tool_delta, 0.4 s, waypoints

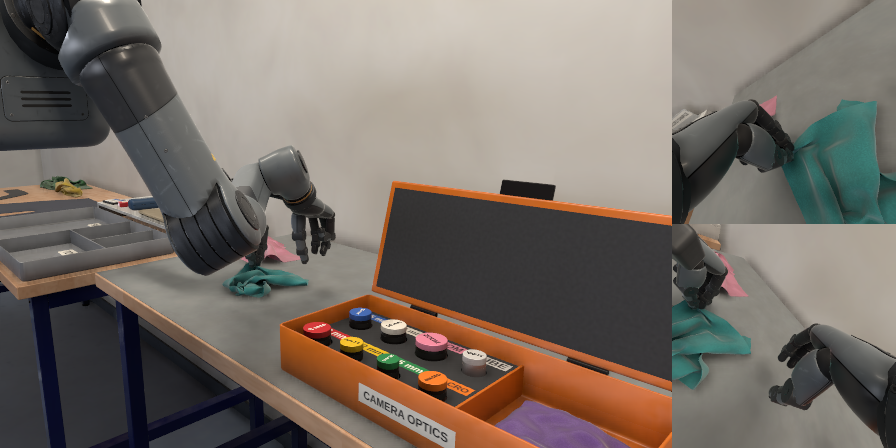R -52 292 1076, 3 100 6, 46 -7 88, 40, tips 17 19 123, 26 75 125, 6 75 124, -13 40 66. L -195 355 1232, 1 100 0, -51 1 -86, 0, tips 16 -39 124, 24 -48 123, 6 -50 125, -14 -43 56. Camera 397, 0 21 98, 100 0 0

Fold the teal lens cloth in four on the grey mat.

R515509502501500504501t500499500i500500500r500500500 L467491501500500503500t502482493i499506498m500510495r500501500
